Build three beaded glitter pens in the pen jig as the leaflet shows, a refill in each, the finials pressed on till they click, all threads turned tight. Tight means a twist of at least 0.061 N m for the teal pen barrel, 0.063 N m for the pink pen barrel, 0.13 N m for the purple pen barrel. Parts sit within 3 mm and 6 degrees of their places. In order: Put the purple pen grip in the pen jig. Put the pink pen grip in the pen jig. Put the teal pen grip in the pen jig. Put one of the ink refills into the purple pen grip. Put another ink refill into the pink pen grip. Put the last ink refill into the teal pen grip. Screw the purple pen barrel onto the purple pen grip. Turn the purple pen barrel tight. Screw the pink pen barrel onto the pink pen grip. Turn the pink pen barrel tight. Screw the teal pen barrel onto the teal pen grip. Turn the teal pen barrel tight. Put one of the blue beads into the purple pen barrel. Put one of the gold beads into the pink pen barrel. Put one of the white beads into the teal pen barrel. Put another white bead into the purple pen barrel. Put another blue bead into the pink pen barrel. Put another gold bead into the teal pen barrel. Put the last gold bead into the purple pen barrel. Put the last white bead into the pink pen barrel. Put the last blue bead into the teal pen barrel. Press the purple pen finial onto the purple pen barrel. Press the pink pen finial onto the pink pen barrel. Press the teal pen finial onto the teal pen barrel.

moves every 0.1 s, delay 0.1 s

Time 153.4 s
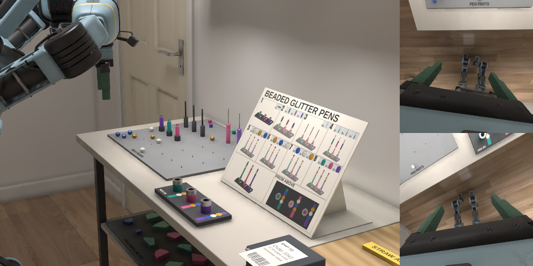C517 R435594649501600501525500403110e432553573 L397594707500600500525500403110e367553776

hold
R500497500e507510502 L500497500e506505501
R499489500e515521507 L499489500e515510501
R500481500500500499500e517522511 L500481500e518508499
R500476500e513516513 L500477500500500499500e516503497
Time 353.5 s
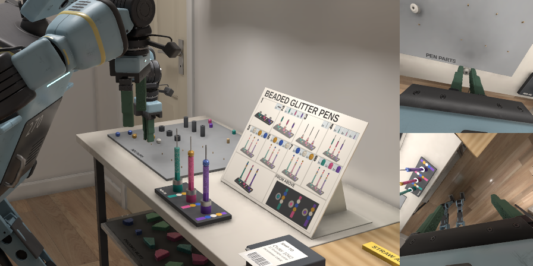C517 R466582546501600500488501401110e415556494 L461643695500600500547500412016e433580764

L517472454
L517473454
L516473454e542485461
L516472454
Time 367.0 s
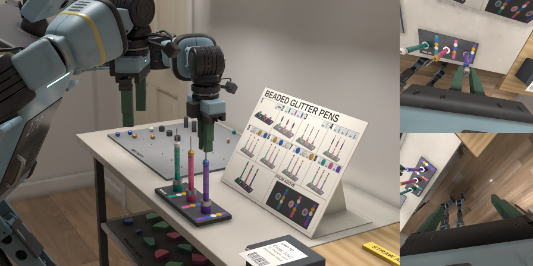C517 R466582546501600500488501401110e415556494 L503621598500600500547500412016e473571669

hold
L500501500
hold
hold
L500500500500500500512
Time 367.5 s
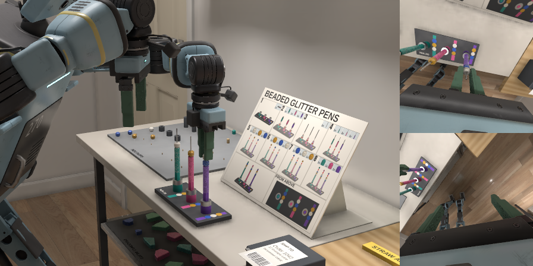C517 R466582546501600500488501401110e415556494 L503624598500600500547500412016e473572669

hold
hold
hold
L500493500
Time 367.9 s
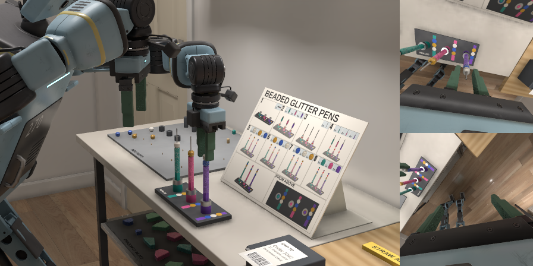C517 R466582546501600500488501401110e415556494 L503624598500600500547500412028e473572669

L500482500
L500468500e497480498
L500456501e495473498
L496457510500500500503
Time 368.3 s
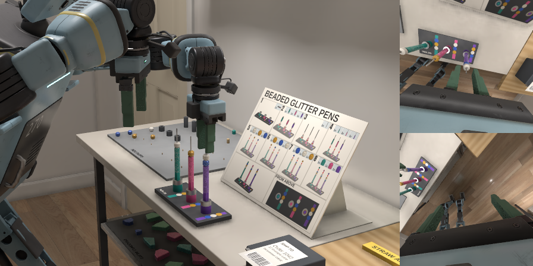C517 R466582546501600500488501401110e415556494 L503614598500600500547500412028e472565669

L491470526
L488487541
L485502549
L483512551e504506558
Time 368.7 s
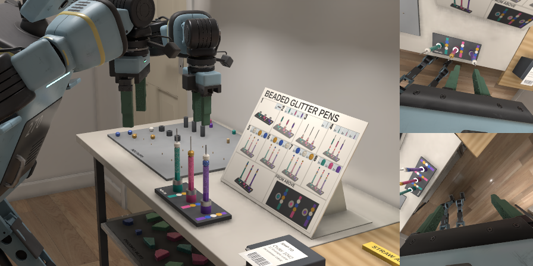C517 R466582546501600501488501401110e415556494 L499604611501600500547499412031e475562686

L483515551
L483515550
L483516550
L484516551
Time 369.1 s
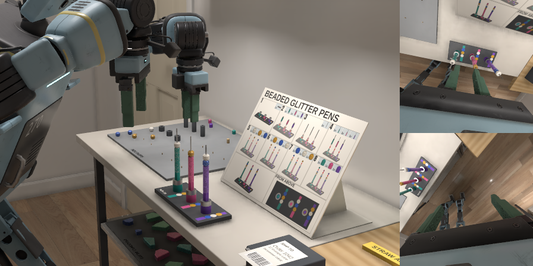C517 R466582546501600501488501401110e415556494 L492610632501600500547499412031e473566709

L484515551e485507551
L483515551
L483515551
L483515550
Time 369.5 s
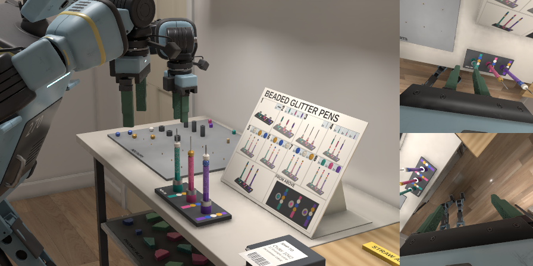C517 R466582546501600501488501401110e415556494 L485616654500600500547500412031e465570731

L484514550
L484514550
L484514551
L483514551501500500500e458506540
